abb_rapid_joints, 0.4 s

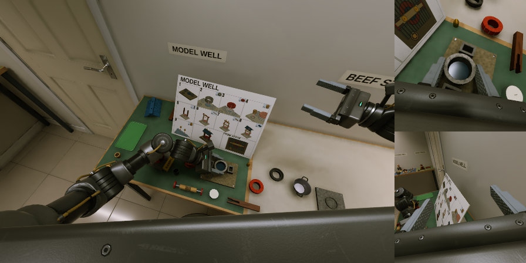R joints -22 64 25 118 -27 25 -124, 476 -390 358, 67 74 -7, 74 -66 15, 110. L joints 30 9 -55 86 -58 -19 -154, 384 -120 32, -9 -78 -61, -99 12 0, 56. Torso joints 873. Base. Camera 121 -4 707, 56 -3 -83, -5 -100 0
T_ROB_R: MoveAbsJ [-21.9,64.0,25.0,117.7,-27.2,24.6,-123.8], vmax, fine, tool0;
T_ROB_R: g_MoveTo 110.0;
T_ROB_L: MoveAbsJ [29.6,8.7,-55.3,85.9,-57.6,-19.2,-153.7], vmax, fine, tool0;
T_ROB_L: g_MoveTo 56.2;
Set_torso [873.1];
Set_base [0.0,0.0,0.0];

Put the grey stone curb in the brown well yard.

T_ROB_L: MoveAbsJ [29.5,8.8,-55.3,85.8,-57.6,-19.1,-153.9], vmax, fine, tool0;
T_ROB_L: g_MoveTo 71.2;
Set_base [0.1,0.0,0.0];
